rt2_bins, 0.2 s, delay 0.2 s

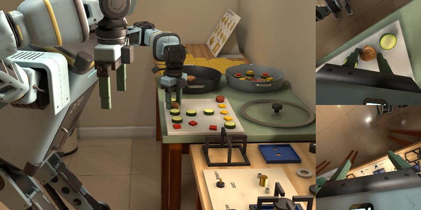R 339 -365 311, 0 0 -100, 0 100 0, 110. L 374 311 30, 0 0 -100, 51 86 0, 53. Base. Camera 606 -1213 629, -18 91 -36, 98 19 0

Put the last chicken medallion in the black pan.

0 128 128 128 128 128 128 0 128 128 128 128 128 128 147 128 128 128
